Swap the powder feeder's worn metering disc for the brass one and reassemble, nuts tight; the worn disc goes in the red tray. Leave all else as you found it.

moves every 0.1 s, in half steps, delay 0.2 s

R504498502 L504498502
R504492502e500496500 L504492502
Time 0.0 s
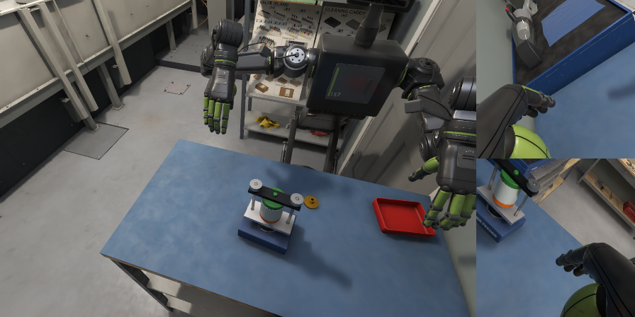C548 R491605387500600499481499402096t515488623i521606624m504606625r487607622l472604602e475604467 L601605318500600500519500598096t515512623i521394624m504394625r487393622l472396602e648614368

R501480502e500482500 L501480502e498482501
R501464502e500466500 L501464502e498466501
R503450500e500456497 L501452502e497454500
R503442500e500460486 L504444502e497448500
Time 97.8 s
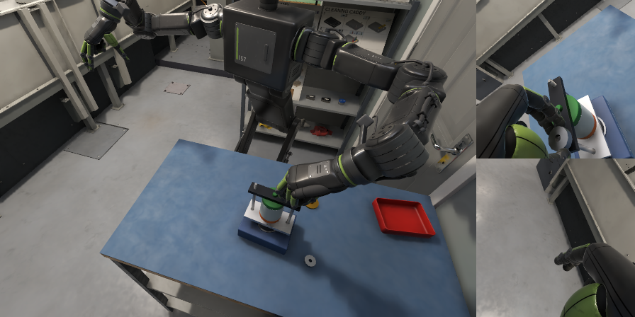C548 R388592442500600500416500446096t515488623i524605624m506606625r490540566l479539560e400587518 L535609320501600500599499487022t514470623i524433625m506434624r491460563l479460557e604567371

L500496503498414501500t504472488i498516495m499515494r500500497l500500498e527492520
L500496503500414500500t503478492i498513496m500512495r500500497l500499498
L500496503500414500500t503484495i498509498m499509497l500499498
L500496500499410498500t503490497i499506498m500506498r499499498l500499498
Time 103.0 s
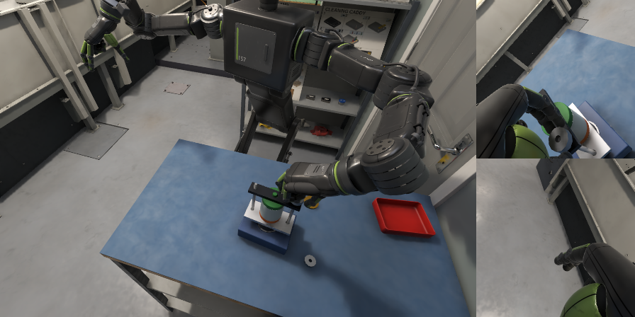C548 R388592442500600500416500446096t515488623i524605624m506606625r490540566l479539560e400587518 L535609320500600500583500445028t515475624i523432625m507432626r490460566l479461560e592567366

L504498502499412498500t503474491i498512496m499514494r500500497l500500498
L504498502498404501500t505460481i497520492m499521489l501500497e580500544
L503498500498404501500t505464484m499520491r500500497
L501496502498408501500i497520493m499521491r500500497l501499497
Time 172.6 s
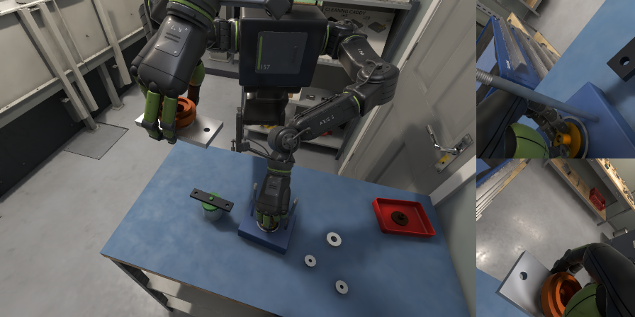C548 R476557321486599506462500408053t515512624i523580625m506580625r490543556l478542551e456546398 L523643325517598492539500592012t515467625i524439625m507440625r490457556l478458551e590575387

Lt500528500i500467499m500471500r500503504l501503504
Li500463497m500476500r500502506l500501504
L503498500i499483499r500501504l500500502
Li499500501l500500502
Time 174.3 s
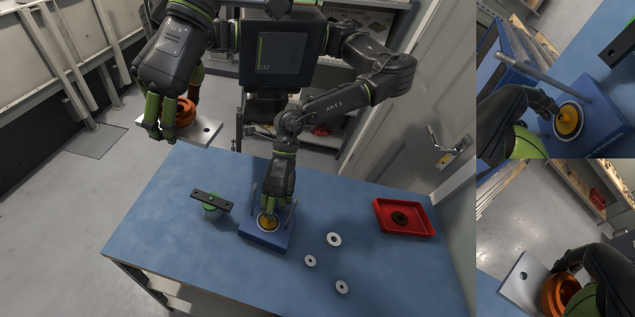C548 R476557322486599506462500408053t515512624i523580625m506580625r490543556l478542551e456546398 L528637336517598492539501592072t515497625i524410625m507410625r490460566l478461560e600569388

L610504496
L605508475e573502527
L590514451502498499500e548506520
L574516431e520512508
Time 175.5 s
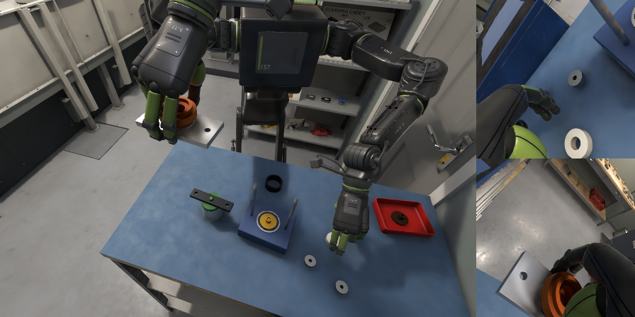C548 R476557321485599506462500408053t515512624i523580625m506580625r490543556l478542551e456546398 L570648316517598493538500592072t515497625i524410625m507410625r490460566l478461560e622574394

L501516504t500493500i500509500m500508500
L501536504t500490500i500513500m500512500
L501540504t500490500i500513500m500512500
L500530503t500490500i500512500m500512500
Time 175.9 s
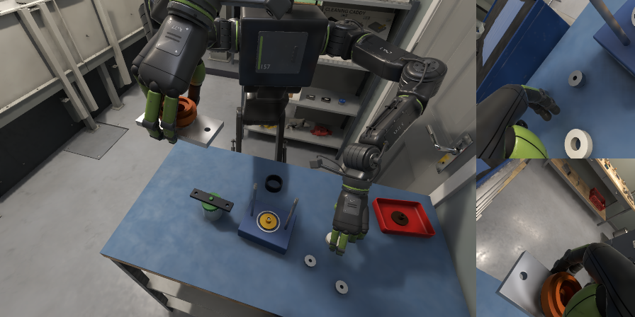C548 R476557322486599506462500408053t515512624i523580625m506580625r490543556l478542551e456546398 L570649316517598493538500592070t515496625i524411625m507411625r490460566l478461560e622575394

L500516503t500491500i500512500m500512500
Lt500491500i500511500m500512500
Lt500490500i500505500m500506500
Lt500501500i500503500m500500499
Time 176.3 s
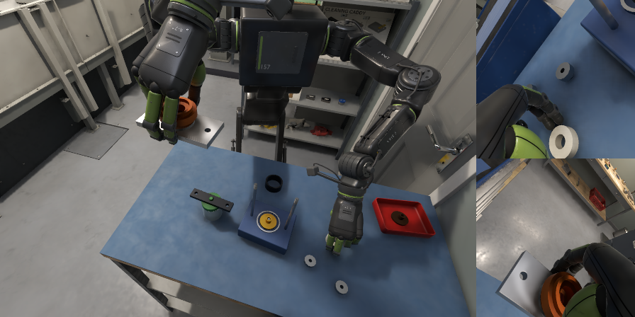C548 R476557321485599506462500408053t515512624i523580625m506580625r490543556l478542551e456546397 L570656316517598492538500592041t515483625i524427625m507427626r490460566l478461560e621579393

Lt501496499m500502499
Lt501492498i499505499m499505498r500500497l501499498
Lt501490498
Lt500490498i499506498m500507498r500500497l501499497
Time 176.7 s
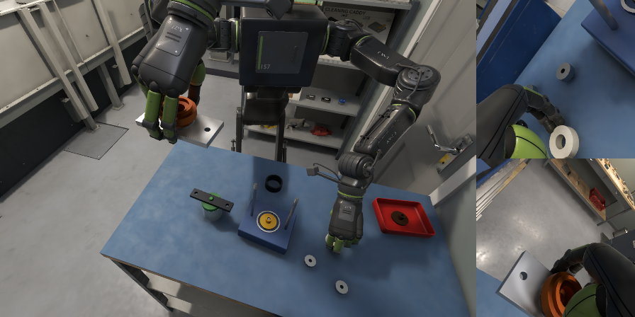C548 R476557322486599506462500408053t515512624i523580625m506580625r490543556l478542551e456546397 L570656316517598492538501592035t515480625i524430626m507431625r490460565l478461559e621580393

Lr500500497l501500497
Lr500500497
Li500506499r500500497l500500498
Lm499505499r500500497l500500498
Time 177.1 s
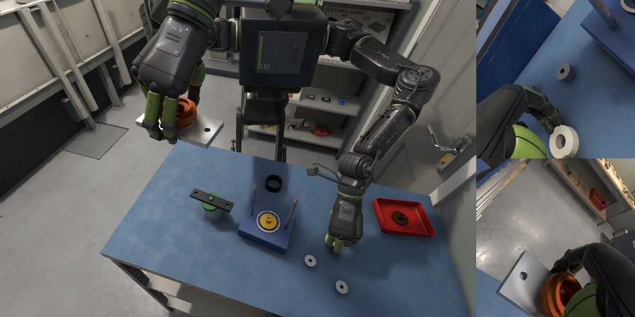C548 R476557321486599506462500408053t515512624i523580625m506580625r490543556l478542551e456546397 L569656316517598492538501592034t515480624i523431625m507432625r490460562l479460556e621580393

L500496507
L498476514r500499497l500499498
L491452526
L480438551e519458509
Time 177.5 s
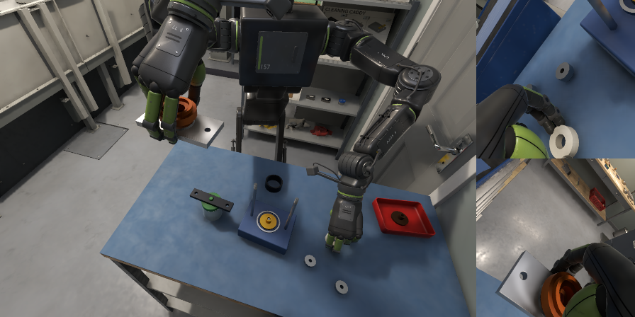C548 R476557321485599506462500408053t515512624i523580625m506580625r490543556l478542551e456546397 L569655317517598493538500592034t515480624i524431625m506432626r490460559l479460554e621579393

L468442576r500499499l500499498e516458508
L458444583e510462507
L449446580e496470501
L431454566r499499499e470476489
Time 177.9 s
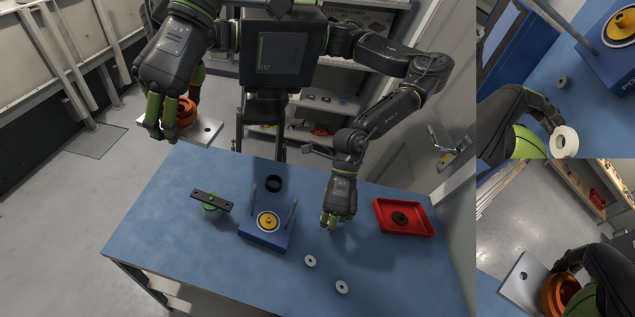C548 R476557322485599506462500408053t515512624i523580625m506580625r490543556l478542551e456546398 L564643329517598492538501592034t515480624i524431625m506432626r490459557l478459552e626572395

L415466550e446480479
L402478528e424486473
L395488508
L399494488
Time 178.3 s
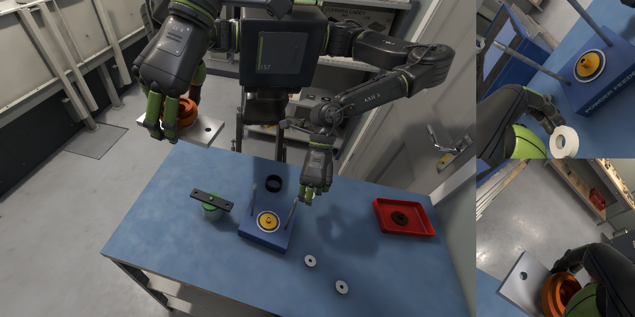C548 R476557322485599506462500408053t515512624i523580625m506580625r490543556l478542551e456547397 L548635341517598492538501592034t515480624i524432625m506432626r490458556l478458551e621566394

L409496469
L435498446
L460500430e434520493
L482512439e451522496
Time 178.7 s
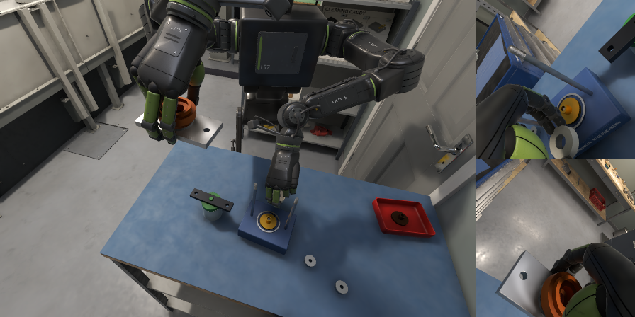C548 R476557321486599506462500408053t515512624i523580625m506580625r490543556l478542551e456546397 L527634336518598493538500592034t515480624i524432625m506432626r490458556l478458551e601567388

L492522461
L500518483
hold
L502498503
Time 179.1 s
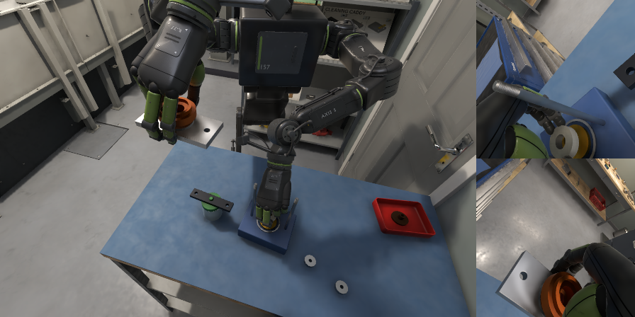C548 R476557321486599506462500408053t515512624i523580625m506580625r490543556l478542551e456546397 L522638325518598493538499592034t515480624i524432625m506432626r490458556l478458551e589572387

hold
hold
L502502499
L502506496
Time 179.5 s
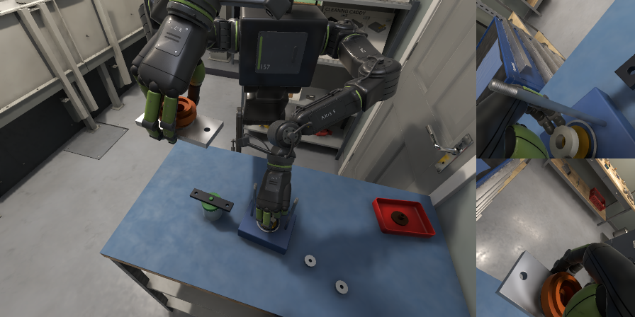C548 R476557322486599506462500408053t515512624i523580625m506580625r490543556l478542551e456546398 L522638325517598493538500592034t515480624i524432625m506432626r490458556l478458551e589572387

L502506499
L502504503
L502502503
L504506502
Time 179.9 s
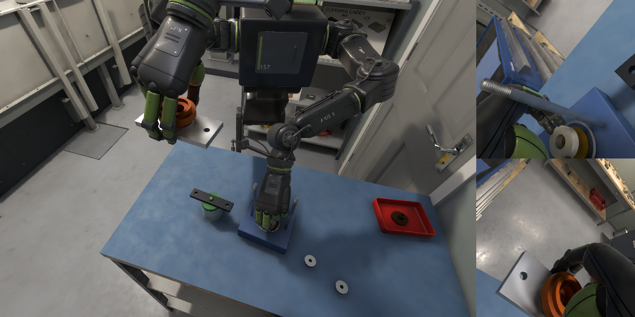C548 R476557321486599506462500408053t515512624i523580625m506580625r490543556l478542551e456546398 L522640324517598493538500592034t515480624i524432625m506432626r490458556l478458551e589573387

L504506502
L502506503
L502506503
L502506503
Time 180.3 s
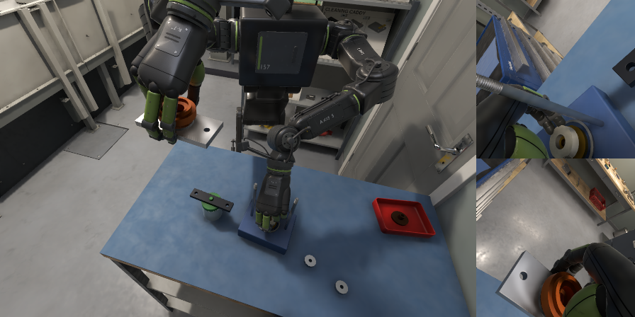C548 R476557321486599506462500408053t515512624i523580625m506580625r490543556l478542551e456546398 L522642324517598493538500592034t515480624i524432625m506432626r490458556l478458551e589575387

L502506503
L502506503
hold
L502502503
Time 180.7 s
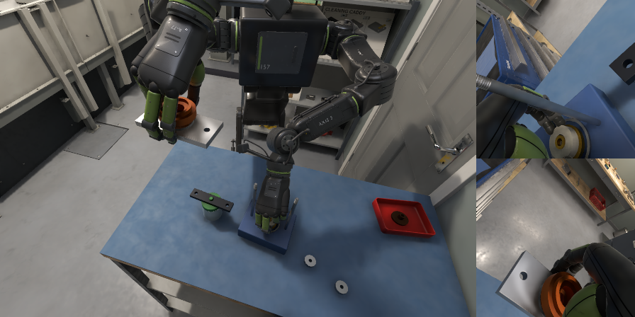C548 R476557321486599506462500408053t515512624i523580625m506580625r490543556l478542551e456546398 L522643324517598493538500592034t515480624i524432625m506432626r490458556l478458551e589575387

L502498503
hold
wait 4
Lt500495499i499503499m500503499
Lt500499500i500501500m500501500
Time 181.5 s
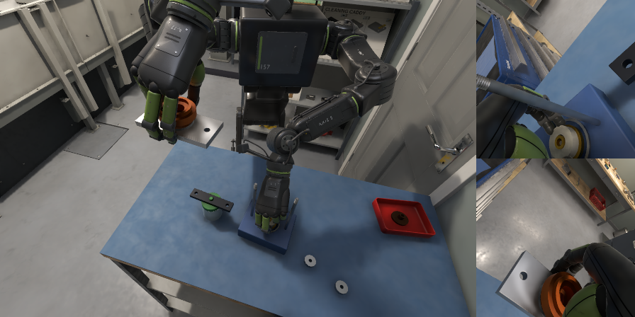C548 R476557321486599506462500408053t515512624i523580625m506580625r490543556l478542551e456546397 L522643324517598493538500592034t514481624i524432625m506432625r490458556l478458551e589576387

Lt500502500i500498500m500498500
Lt500504500i500496500m500496500
Lt500508500i500488500m500487500r500501502l500501501
Lt501520500i500478500m500476500r500501504l500501504
Lt501520500i500476500m500475500l500501503
Lt501514500r500501506l501501505
Rt499515498i501494500
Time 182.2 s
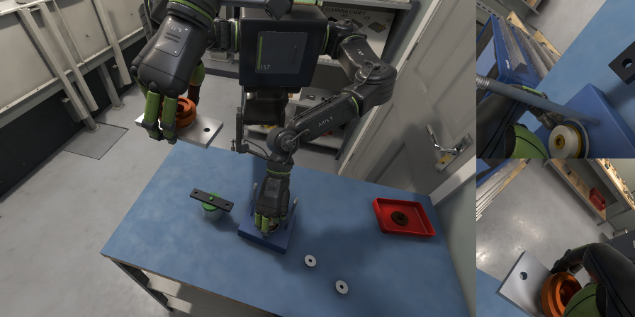C548 R476557321486599506462500408053t515512624i523580625m506580625r490543556l478542551e456546397 L522643324517598493538500592055t514490625i524420626m506420626r490459558l478459552e589576387

Lt500501500r500500504l500500503
Li500499500r500500502l500500502
Lr500500502l500500502
L502490503r500500502
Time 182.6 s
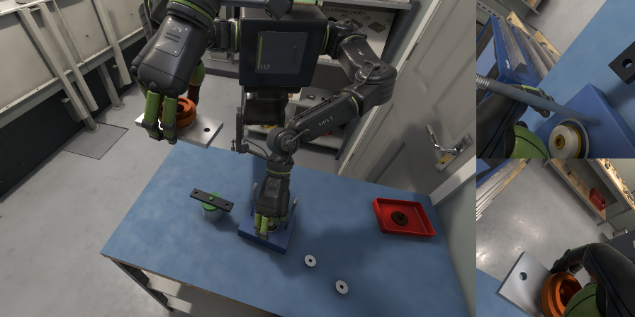C548 R476557321486599506462500408053t514512624i524580626m506580625r490543556l478542551e456546398 L522643324517598493538500592086t515504625i524403625m506403626r490460563l478460557e589576387

L502474503
Rt501516498i499494499 L506466515
L516472543l501501501
L523482567
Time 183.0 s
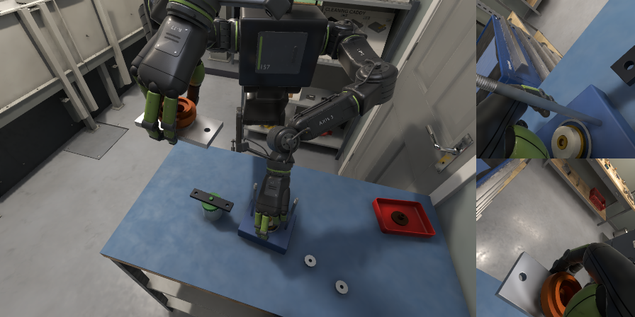C548 R476557321486599506462500408053t514512624i525580626m506580625r490543556l478542551e456546398 L522641324517598493538500592087t515504625i524403625m506403626r490460566l478460559e589574387

L529492582e547480504
L529494592e543476506
L524490600
Rt502515498 L520494601
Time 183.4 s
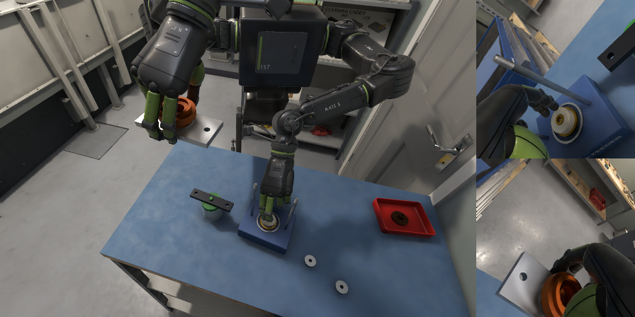C548 R476557322486599506462500408053t514512624i524580625m506580625r490543556l478542551e456546398 L526637337517598492538501592087t515504625i524403625m506403626r490460566l479461560e598569388

L516510599
L512530582
L507548549e498522497
L505546521
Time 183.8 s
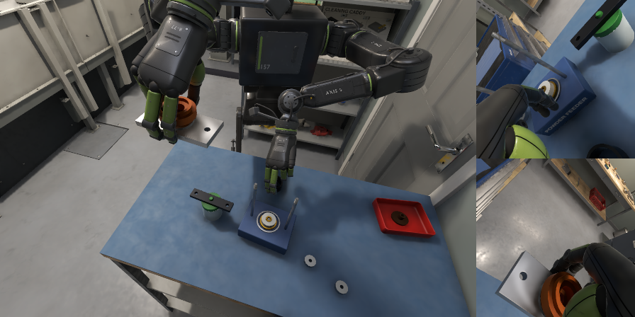C548 R476557322486599506462500408053t515512624i524580625m506580625r490543556l478542551e456546398 L530637358517598492538501592087t515504625i524403625m506403626r490460566l479461560e606567389

L501522509
hold
hold
hold
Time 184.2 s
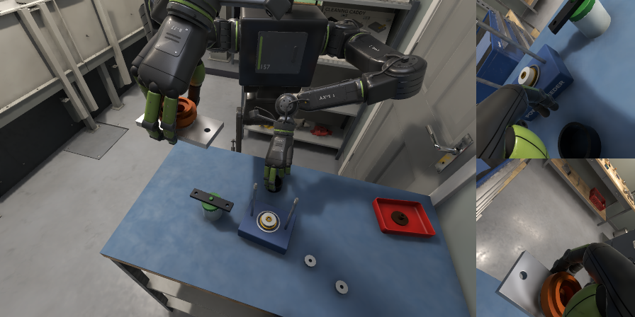C548 R476557321486599506462500408053t515512624i524580625m506580625r490543556l478542551e456546397 L531645364517598492538500592087t515504625i524403625m506403626r490460566l479461560e605571389

hold
L503520500t500490500i500511500m500510500
L503540500t500489500i500512500m500511500
L502542503t500489500i500512500m500511500
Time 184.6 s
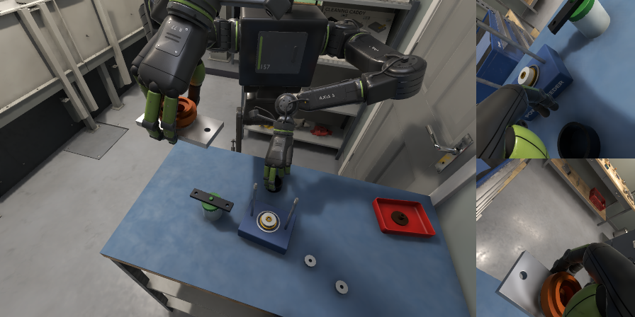C548 R476557322486599506462500408053t515512624i524580625m506580625r490543556l478542551e456546397 L531645364517598493538500592087t515504625i524403625m506403626r490460566l479461560e605571389

L502534503t500490500i500512500m500512500
L502518503t500490500i500512500m501512500
Lt500490500i500505500m501511500
Lt500503500i500499500m500502500
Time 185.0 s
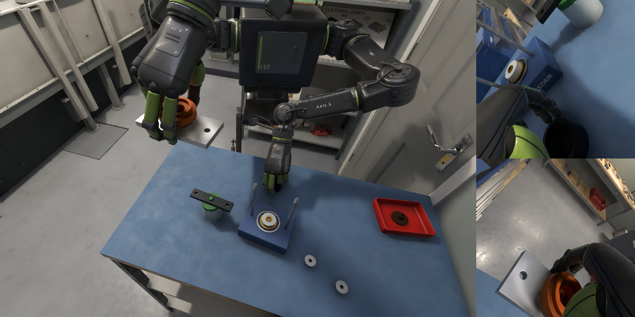C548 R476557321486599506462500408053t515512624i524580625m506580625r490543556l478542551e456546397 L531654364517598493538500592061t515492625i524417625m506416626r490460566l479461560e604577388

Lt500497500i500501500m500501499r500500499l500500499
Lt500492499i499505499m500503498r500500497l500500497
Ll501500497
L501498502t501491499i499505499m500505499r500500497
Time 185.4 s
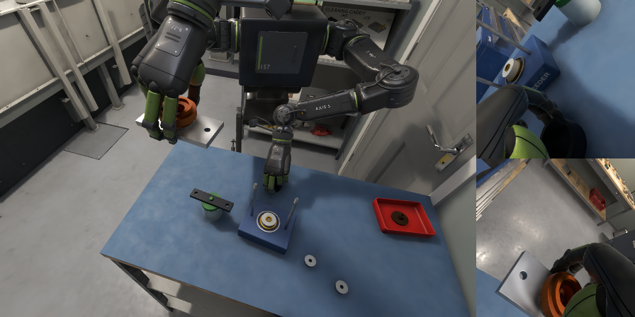C548 R476557322486599506462500408053t515512624i524580625m506580625r490543556l478542551e456546397 L531655364517598493538500592053t515489625i524422626m506421625r490460565l479461559e604578388

Lt501491499r500500497l501499497
Li500505500
Lr500500497
Lr500499497l500500498
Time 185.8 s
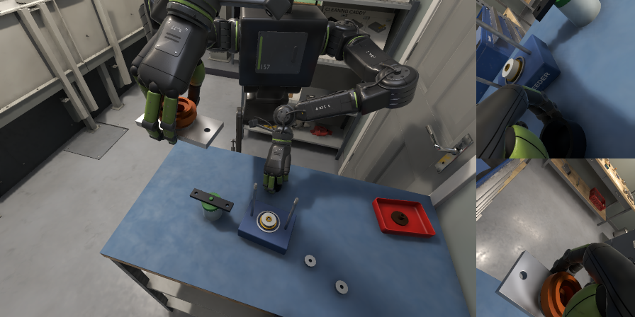C548 R476557321486599506462500408053t515512624i524580625m506580625r490543556l478542551e456546397 L531655364517598493538500592052t515489624i524422625m507422625r490460562l479461556e604578388

hold
L501494502r500499497l500500498
L502474496e498482501
L500452486e506466501
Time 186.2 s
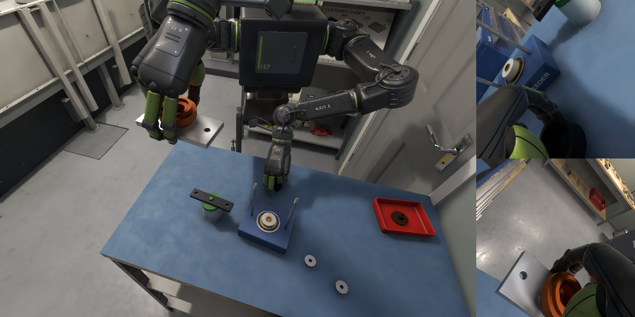C548 R476557321486599506462500408053t515512624i524580625m506580625r490543556l478542551e456546397 L531655364517598493538500592052t515489624i524422626m507422625r490459559l479460553e604578388

L496442459r500499499l500499499e501464502
L491442435e494466502
L490442424
L489440422r499499499l500499499
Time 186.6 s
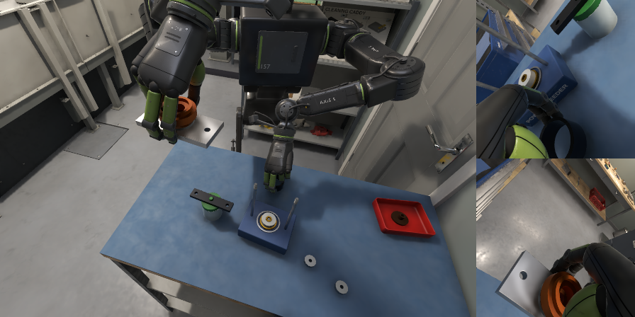C548 R476557322486599506462500408053t515512624i524580625m506580625r490543556l478542551e456546397 L530645358517598493538500592052t515489624i524422626m507422625r490458557l479460552e604572389

Rt499516498 L485450420
L481466421
L477482423e451510493
L476496428e448514495
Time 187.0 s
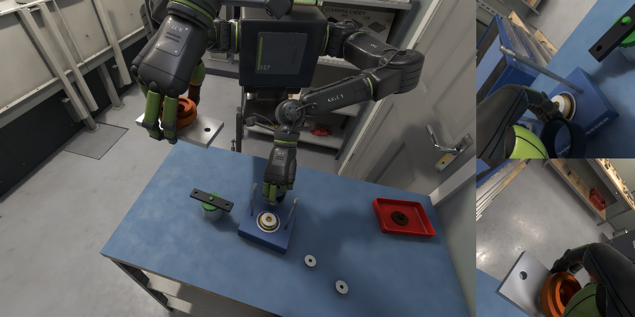C548 R476557322486599506462500408053t515512624i524580625m506580625r490543556l478542551e456547398 L527634340518598493538500592052t515489624i524422626m507422625r490458556l478458551e601567389

L483514448
L492526471
L499518488
hold
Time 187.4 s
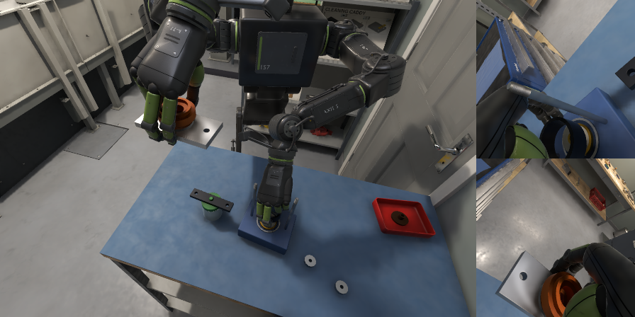C548 R476557321486599506462500408053t514512624i524580625m506580625r490543556l478542551e456547398 L522635326518598494538499592052t515489624i524422626m507422625r489457556l478458551e591570388

Rt501515498
hold
hold
L500500503
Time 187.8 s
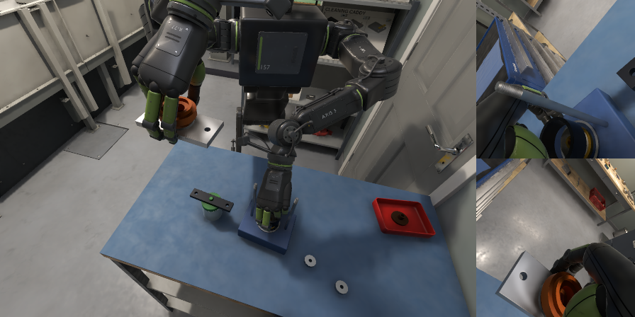C548 R476557322486599506462500408053t515512624i524580625m506580625r490543556l478542551e456546398 L522637325517598493538500592052t515489624i524422626m507422625r489457556l478458551e590572387

L500502503
L501506502
L502508503
L502508503
L502508503
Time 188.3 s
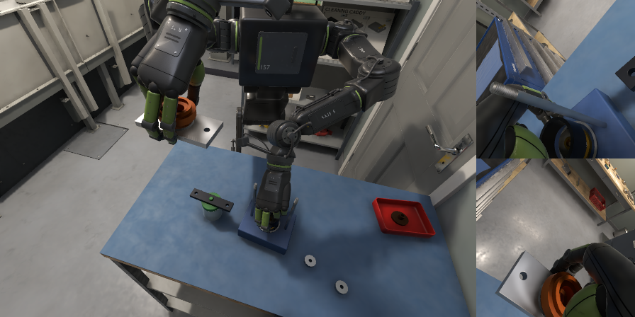C548 R476557321486599506462500408053t515512624i524580625m506580625r490543556l478542551e456546398 L522638324517598493538500592052t515489624i524422626m507422625r489457556l478458551e589573387

L502508503
L502508503
L501508502
L502508503
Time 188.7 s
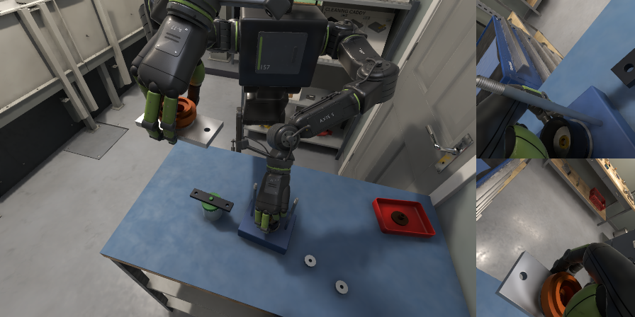C548 R476557321486599506462500408053t515512624i524580625m506580625r490543556l478542551e456546398 L522641325517598493538500592052t515489624i524422626m507422625r489457556l478458551e589574387

L502508503
L504506502
L504502502
hold
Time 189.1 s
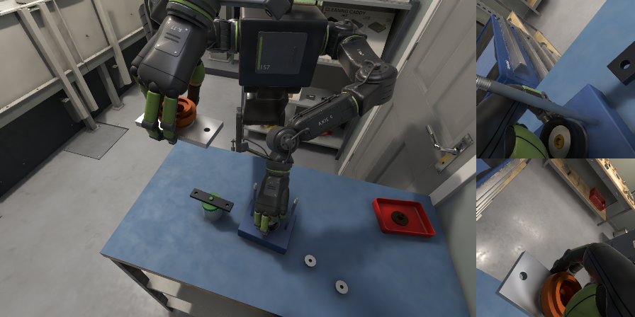C548 R476557321486599506462500408053t515512624i524580625m506580625r490543556l478542551e456546398 L522643325517598493538500592052t515489624i524422626m507422625r489457556l478458551e589576387

hold
L502500503t501495500i500502500m500502500
Lt500501500i500501500m500501500
Rt502516498 Lt500502500i500498500m500498500
Lt500504500i500496500m500496500
Lt500510500i500487500m500487500r500501502l500501501
Lt500509500r501503503l501503503
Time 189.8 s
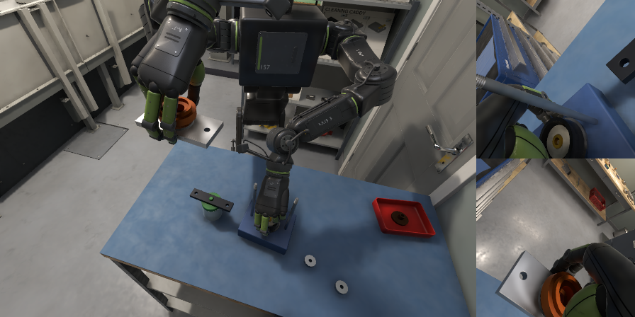C548 R476557321486599506462500408053t515512624i524580625m506580625r490543556l478542551e456546398 L522644325517598493538500592055t515491624i524421626m507421625r489457556l478458551e589576387

Lt500504500m500492500r500502506l501502505
Lr500501504
R513506505 Lr500500503l500500502
R535524507 Lt500499500r500500502l500499503
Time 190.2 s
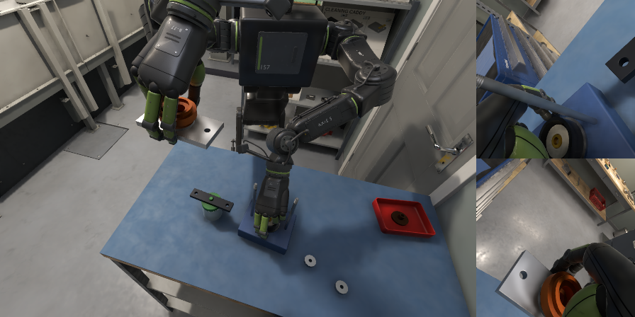C548 R476557321486599506462500408053t516512624i524580625m506580625r490543556l478542551e456546398 L522644325517598493538500592075t515499624i524409626m507409626r490460560l479461554e589576387

R559544510 L504484502r500500502
R576558510 L504462502r500500502
R584564512t500515498i499493500 L508454519r500500502l500500502e513468501
R585566513 L518468546r500500502
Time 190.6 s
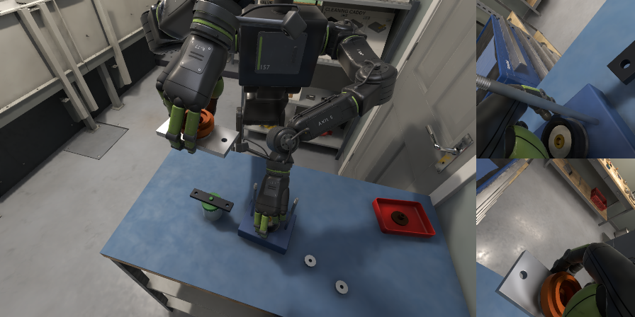C548 R484564322486599506462500408053t516512624i524580625m506580625r490543556l478542551e457550396 L522642325518598493538500592074t515498624i524409626m507409626r490460563l478460558e589576387

R582566516 L533480567r500500502
R584568514e539532482 L544484577501498502500l501501500
R582568513e543530484 L561472565501490502500l501501500
R582566513e548534485 L578456541502482503500
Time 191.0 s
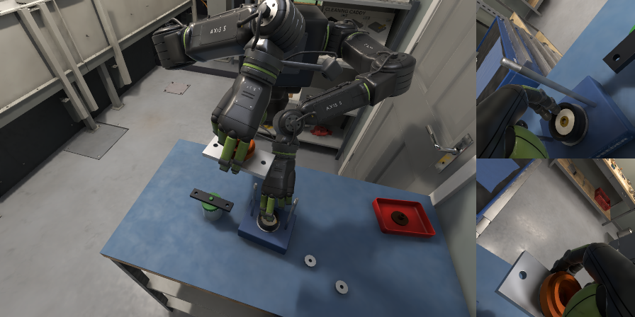C548 R502580325485599506462500408053t516512624i524580626m506580625r490543556l478542551e462557392 L527636335517598492538501592074t515498624i524409626m507409626r490460566l478460559e596569388

R566564510e541536488 L588446524503478508500
R539560507t499515498e526532492 L590440517503478508500
R516544506e509522496 L589440515505478507500
R503518505 L589438515505476507500
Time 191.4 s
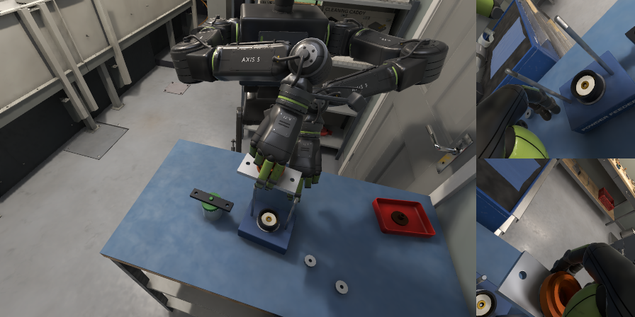C548 R518595326485599506461500408053t516512624i524580626m506580625r490543556l478542551e471564388 L544626343513599495526502597074t515498624i524409626m507409626r490460566l479461559e613562392

L588436514502476506500e569472542
L589440515502478506500e564474545
L588440517502478506500
L588440517502476506500
